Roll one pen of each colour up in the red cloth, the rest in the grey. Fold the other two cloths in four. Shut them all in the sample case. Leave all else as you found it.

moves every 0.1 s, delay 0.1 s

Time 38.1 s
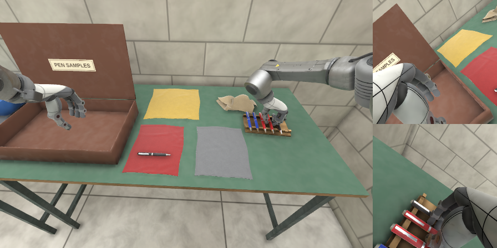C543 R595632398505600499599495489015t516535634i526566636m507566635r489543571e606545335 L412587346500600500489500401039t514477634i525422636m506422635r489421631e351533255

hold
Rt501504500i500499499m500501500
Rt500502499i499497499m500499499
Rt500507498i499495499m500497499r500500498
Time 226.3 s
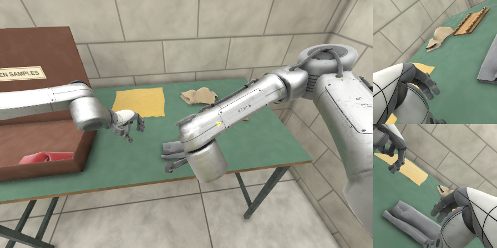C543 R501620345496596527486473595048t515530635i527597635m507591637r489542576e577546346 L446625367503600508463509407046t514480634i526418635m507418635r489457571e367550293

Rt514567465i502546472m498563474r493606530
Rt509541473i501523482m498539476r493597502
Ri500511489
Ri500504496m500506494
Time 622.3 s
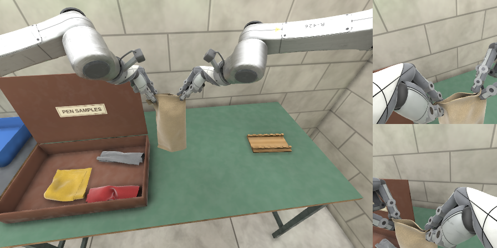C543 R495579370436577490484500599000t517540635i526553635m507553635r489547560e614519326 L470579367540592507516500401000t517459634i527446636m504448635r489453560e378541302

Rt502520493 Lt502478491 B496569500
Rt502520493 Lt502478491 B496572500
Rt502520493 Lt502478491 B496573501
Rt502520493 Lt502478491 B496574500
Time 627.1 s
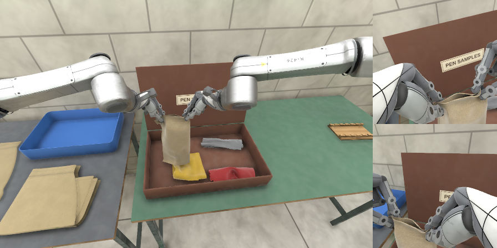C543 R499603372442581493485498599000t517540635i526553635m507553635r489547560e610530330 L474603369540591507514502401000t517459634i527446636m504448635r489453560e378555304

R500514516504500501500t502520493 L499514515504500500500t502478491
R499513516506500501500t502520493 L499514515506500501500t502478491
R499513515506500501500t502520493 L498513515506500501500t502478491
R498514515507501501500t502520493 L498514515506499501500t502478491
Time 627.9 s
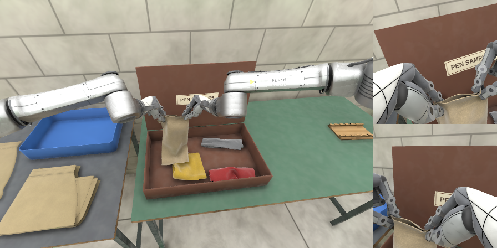C543 R497615386440580505485483597000t517540635i526553635m507553635r489547560e607545334 L473616382538590521514517402000t517459634i527446636m504448635r489453560e380564305

R499518511507501501500t502520493 L499518511507500501500t502478491
R499519510506500501500t502520493 L499519510507500501500t502478492
R499519509506500501500t502520493e500533498 L499518509506500500500t502478492
R499520508506500501500t502520493e502539495 L498520508506499500500t502478491
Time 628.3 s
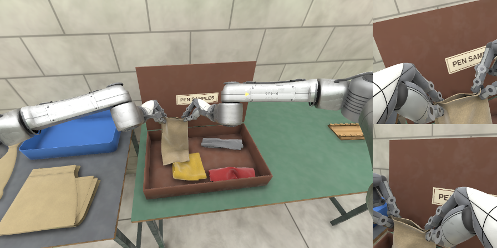C543 R497623391439578512485474596000t517540635i526553635m507553635r489547560e607556334 L472623388536588529514526404000t517459635i527446636m504448635r489453560e382571305

R499521507506501501500t502520493e501543493 L499521507506500500500t502478491
R500521506506501501500t502520493e501542491 L499521505506500501500t502478491
R500519504505500500500t502520493e500539490 L499518504505500501500t502478491
R500517503504500500500t502520493e499535490 L500516504504500500500t502478491
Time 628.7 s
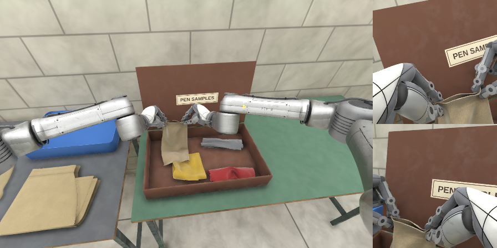C543 R496632395438576518486467593000t517540635i526553635m507553635r489547560e607572332 L471631391536586536513534407000t517458635i527446636m504448635r489453560e383578304

R499512503503500501500t502520493e499529491 L500512503503500500500t502478491e504522494
R499509502503500501500t502520493e499523492 L499509501t502478491e503529490
R500505500t502520493 L499505500502499500500t502478491e502522491
R500502499t502520493 L499502499t502478491e501510496
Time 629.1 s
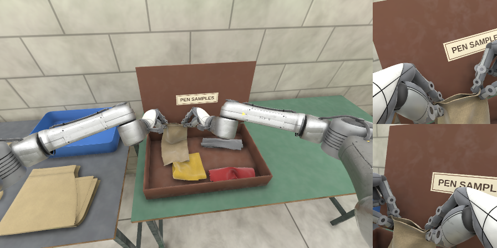C543 R496636396438575521486463592000t517540635i526553635m507553635r489547560e607584328 L471636393535585539513537408000t517458635i527446636m504448635r489453560e384587301

Rt502520493 Lt502478491e500502499
Rt502520493 L500500499500500500500t502478491
Rt502520493 Lt502478491
Rt502520493 L500501499t502478491
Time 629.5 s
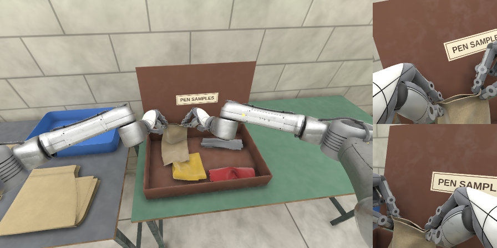C543 R496637396438575521486463592000t517540635i526553635m507553635r489547560e607585327 L471636393535585540514538408000t517458635i527446636m504448635r489453560e385590300

R501503497499500500500t502520493 L500504497499500500500t502478491
R501507494497500500500t502520493e500507497 L500507494497500500500t502478491
R501512492496500500500t502520493e501510495 L501511492496500500500t502478491
R502515490495500499500t502520493e500511495 L502514490495500499500t502478491
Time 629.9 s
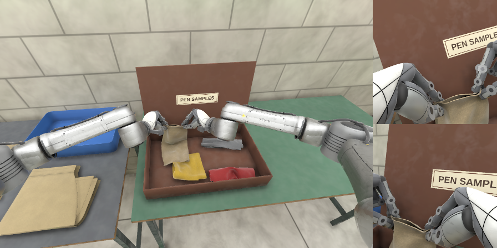C543 R496638395438576519486465593000t517540635i526553635m507553635r489547560e608586327 L471638392535586538514535407000t517458634i527446636m504448635r489453560e385590300

R502515489494500499500t502520493e500511495 L502516489494500499500t502478491
R502515488494500499500t502520493e501513493 L501515488494500499500t502478491
R502514488495500500500t502520493e501514492 L501514488495500500500t502478491
R502514487496500500500t502520493 L502514487496500500500t502478491
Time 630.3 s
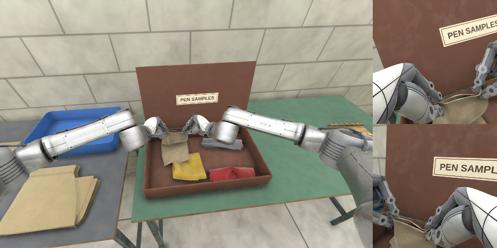C543 R497645391439578513486473595000t517540635i526553635m507553635r489547560e608591324 L472645387537588531515527405000t517458634i527446636m504448635r489453560e385591300

R502513487497500500500t502520493 L502514486496501500500t502478491
R502513486497500499500t502520493 L502513486496501499500t502478491
R502513486496500499500t502520493 L502513486496500499500t502478491
R502513486496500500500t502520493 L502513486496500500500t502478491
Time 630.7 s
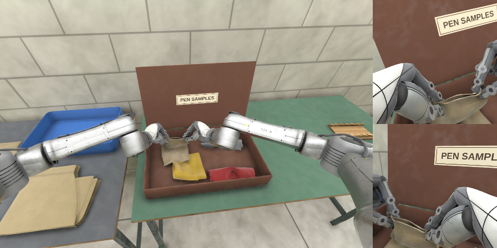C543 R498650385439579509486478597000t517540635i526553635m507553635r489547560e609595321 L473650382538589526514522403000t517458634i527446636m504448635r489453560e385593299

R502513486497500500500t502520493 L502513486497500500500t502478491
R502513485497500500500t502520493 L502512486498500500500t502478491
R502513485t502520493 L502512485498500500500t502478491
R502513486498500499500t502520493 L502512485497500501500t502478491
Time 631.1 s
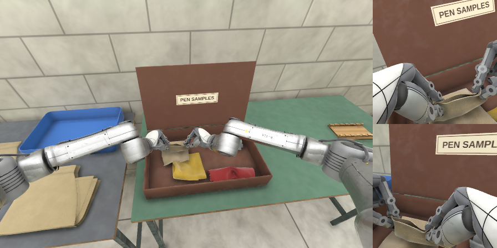C543 R499656379439579505486483598000t517540635i526553635m507553635r489547560e610598319 L474656376538590522514518403000t517458634i527446636m504448635r489453560e385596297

R501511487498500499500t502520493 L502512487t502478491
R501510489t502520493 L502510489498500500500t502478491
R501508491499499500500t502520493 L501508491t502478491
R501505493t502520493 L500505493t502478491
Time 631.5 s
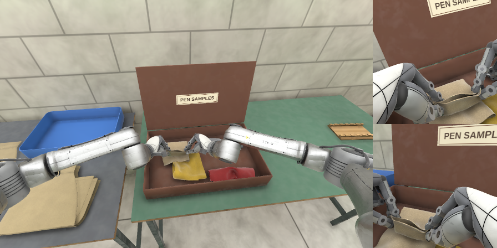C543 R500660374440580504486485598000t517540635i526553635m507553635r489547560e611601316 L475660371537591519514514402000t517458634i527446636m504448635r489453560e385599295

R501503496499500500500t502520493 L500503496t502478491
Rt502520493 Lt502478491
Rt502520493 Lt502478491
Rt502520493 Lt502478491
Rt502520493 Lt502479492
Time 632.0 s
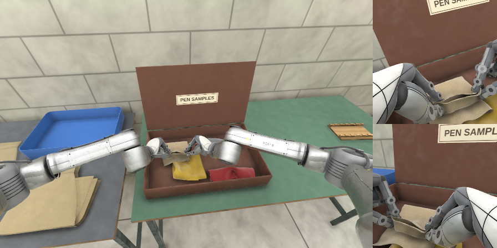C543 R500661373440580502485486598000t517540635i526553635m507553635r489547560e612601316 L475661370537591519514514402000t517458634i527446636m504448635r489453560e385600294

R500500498t501513495i498496498m499499498r500499502 L500500498499500501500t501486495i497505498m502504497r500501502
R500500497t499498498i500510501m500512500r500498506 L500500497t499502499i499491501m503489500r500501505
R501500496499500500500t498486499i500519500m500521501r500498507 L500500496499500500500t498515500i499481500m502482500r500504508
R501500496t497482500i500520499m500517500r500499506 L500500496499500499500t497518500i500481500m501477500r500502506
R500500496499500500500i499515499m500513500r500499506 L500500496i499486499m500484500r500501505
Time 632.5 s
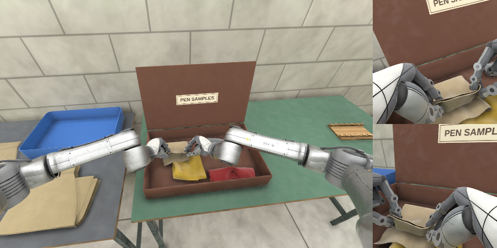C543 R500661373440580502485487598009t517538633i526562636m507564635r489545566e612601315 L475661369537591518514513402007t517461634i526438636m507439635r489455565e385599295

R500500495498500500500t499495500i499507500 L501500496499500500500t499506500m500493500r500500504
R500500495i500502500 L501500496t500501500
R500500496 L501500496499500500500
R500500496499500499500i500499500 L500500495498500500500
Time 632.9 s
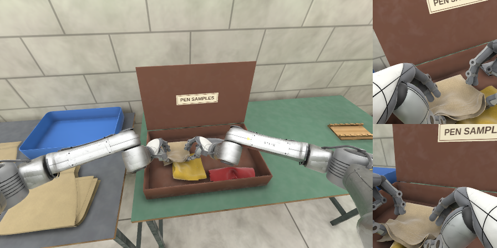C543 R500661371440580500485489598035t514525634i525577635m507576635r490544571e613600315 L475661368537591516515512402035t514475634i525424635m507423635r489456571e384599295

R500500496 L500500495
R500500496499500500500 L500500496499500500500
R500500495499500500500 L500500496
R501500492498500500500 L501500493499500500500
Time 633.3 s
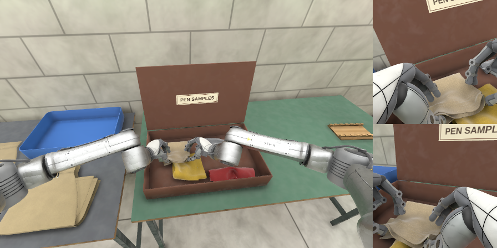C543 R501661370441581499486490598035t514525634i525576635m507577635r490544572e613600315 L476661366537592514515510402035t514475634i525424635m507424635r489456572e384599295

R501500488 L501500488498500499500
R502498483498500500500 L502499483498500499500
R502496480498500500500 L503496480498500500500
R502491481497500499500 L502492481497500500500
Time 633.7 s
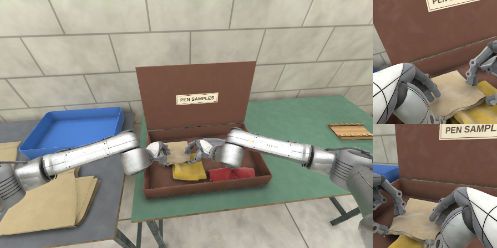C543 R501661365441581497486493599035t514525634i525576635m507577635r489544572e615600314 L476660362538592512515507401035t514475634i525424635m507424635r489456572e383599293

R503487484496500499500 L501487484496500500500
R504483488496499499500 L499483489496500499500
R506481491497499498500 L498481493496500499500
R509481493498500496500 L495480495
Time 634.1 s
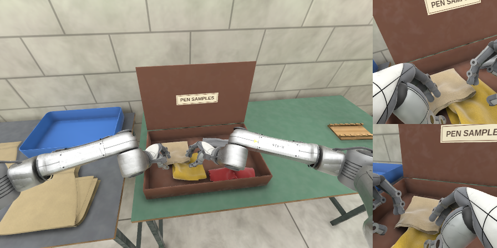C543 R503655358442581493486498599035t514525634i525576635m507577635r490544572e618597313 L477655355538592508515503401035t514475634i525424635m507424635r489456572e381596293

R512483494499500495500 L492480495499501499500
R514484494500500494500 L491481496
R515485494501500494500 L490481496500500498500
R515486494501500494500 L489482496
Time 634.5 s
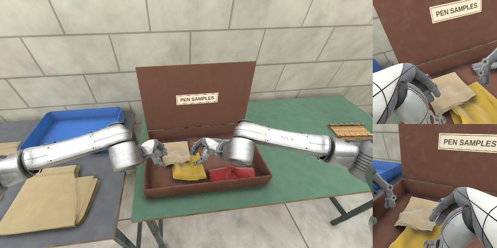C543 R508648356448585492486500599035t514525634i525576635m507577635r489544572e622590314 L474647353540592506514500401035t514475634i525424635m507424635r489456572e377590293

R516486494501499494500 L489482496500500499500
R516486494501499493500 L489481497500500499500
R515486494500500493500 L490481497500500498500
R513487495500500495500 L490484497
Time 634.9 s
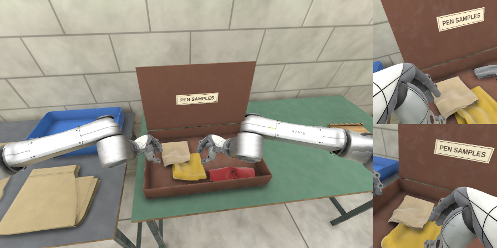C543 R515642354456589494485499599035t514525634i525576635m507577635r489544572e626582314 L470638352541591506515500401035t514475634i525424635m507424635r489456572e372584290

R511489496500500496500 L491487496
R509492497500500496500 L494490497
R507494497 L496492498500500499500
R504498498500500498500
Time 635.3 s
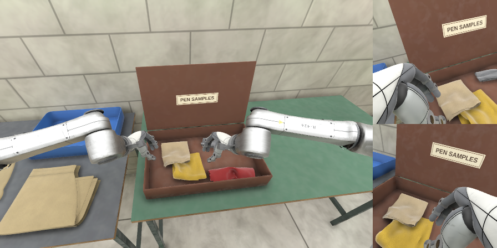C543 R520637353462592494486500599035t514525634i525576635m507577635r490544572e628576314 L466632351543590507515500401035t514475634i525424635m507424635r489456572e368580288

hold
hold
hold
L500500499
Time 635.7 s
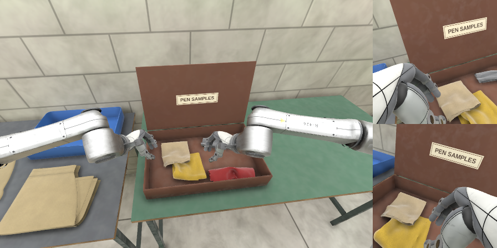C543 R522636353463593494486500599035t514525634i525576635m507577635r489544572e629575314 L466631351543590506515500401035t514475634i525424635m507424635r489456572e367579287

R501500498500502500500t499496500i500504500m500504500
R504501498500506499500t499493500i500508500m500507500
R507503498499510498500t498490500i500510500m500510500
R510504498499514497500t498489500i500511500m500510500
R512504498499516496500t498489500i500511500m499511500
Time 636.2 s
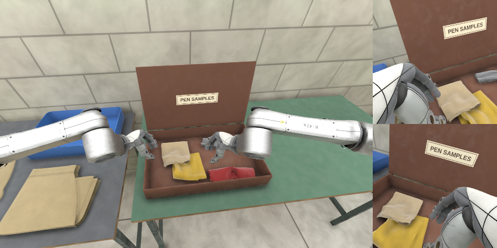C543 R523637353464593497494501600049t513519634i525583635m507584635r489544572e628576313 L466631351543590506515500401035t514475634i525424635m507424635r489456572e367579287

R512504498499517496500t499492500
R511505497498518496500
R512505498498518496500
R512504498498517495500
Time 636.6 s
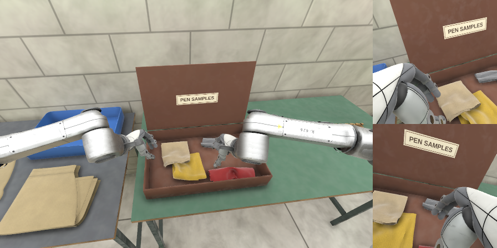C543 R528638353469595503518503598070t512508634i525594635m506594635r489544572e626580315 L466631351543590506515500401035t514475634i525424635m507424635r489456572e367579287

R512504498498517495500
R511505498499517495500
R511505498499517496500
R511505498498518496500e486504511
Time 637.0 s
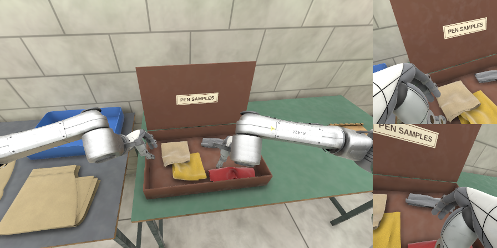C543 R534640352476597508542503591071t512507634i525594635m506594635r489544572e622584317 L466631351543590506515500401035t514475634i525424635m507424635r489456572e367579287

R512505498498518496500e486498513
R512504498498517495500e486494515
R512504498498517495500e486493515
R511505499498517495500e486494514
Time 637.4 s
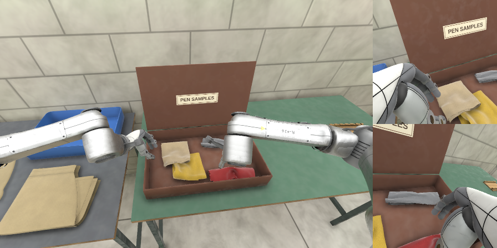C543 R539642352483598511564502577071t512507634i525594635m506594635r489544572e617584321 L466631351543590506515500401035t514475634i525424635m507424635r489456572e367579287

R510506499498517496500e486494513
R509508498496517496500e486494513
R508510497494517496500e486496512
R506511497493516496500e485498511
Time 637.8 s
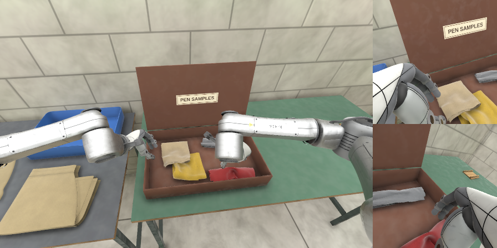C543 R544645352492599510581501558071t512507634i525594635m506594635r489544572e611582327 L466631351543590506515500401035t514475634i525424635m507424635r489456572e367579287

R505513497493516496500e485497511
R505513498493516496500e486498510
R506513497492515497500e488498508
R506513497492515497500e489499507
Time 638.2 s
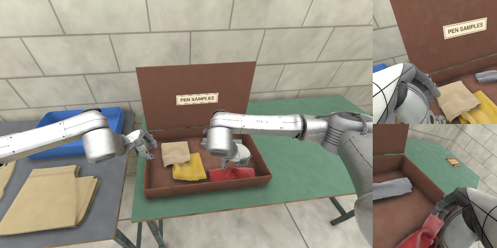C543 R547650351499600502593500537071t512507634i525594635m506594635r489544572e605581331 L466631351543590506515500401035t514475634i525424635m507424635r489456572e368579287

R506514497493516497500e488499507
R505513498493515497500e488496508
R505511498494513497500e490495507
R504509498495510498500e493496505
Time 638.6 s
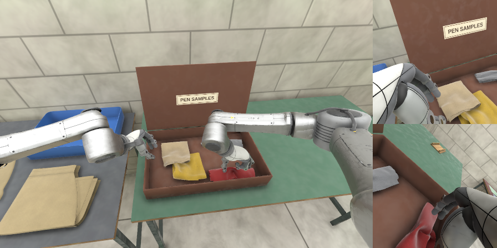C543 R549655350503599490599498515071t512507634i525594635m506594635r489544572e600580333 L466631351543590506515500401035t514475634i525424635m507424635r489456572e367579287

R503507498497508498500e494497504
R502505499498505499500e496497503
R501502499
hold
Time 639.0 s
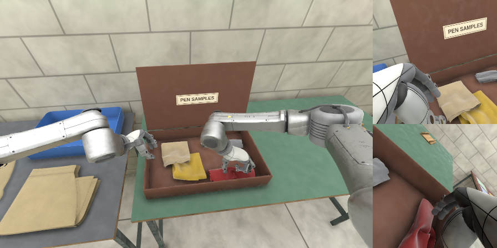C543 R551658349505599485600496503071t512507634i525594635m506594635r489544572e598579335 L466631351543590506515500401035t514475634i525424635m507424635r489456572e367579287

R501500499500500500500
hold
R500503499
R500507498e496500502
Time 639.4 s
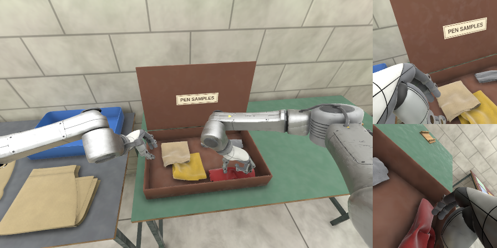C543 R551658349504599484600496503071t512507634i525594635m506594635r489544572e598578335 L466631351543590506515500401035t514475634i525424635m507424635r489456572e367579287

R500511498e495499503
R500512499e495498503
R500511499e495500502
R500509499e496499502
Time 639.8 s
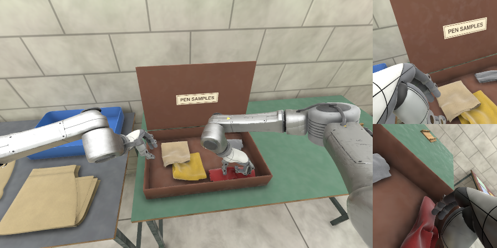C543 R551662349505599484600496503071t512507634i525594635m506594635r489544572e596578336 L466631351543590506515500401035t514475634i525424635m507424635r489456572e368579287

R500507499e495497503
R500505499e495495504
R500503499e496496503
hold
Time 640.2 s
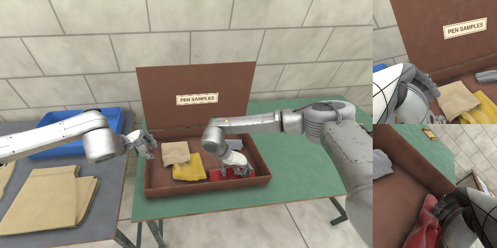C543 R551665349505599484600496503071t512507634i525594635m506594635r489544572e594577337 L466631351543590506515500401035t514475634i525424635m507424635r489456572e367579287

hold
hold
R500501499
R500502500e497494503
Re495493504
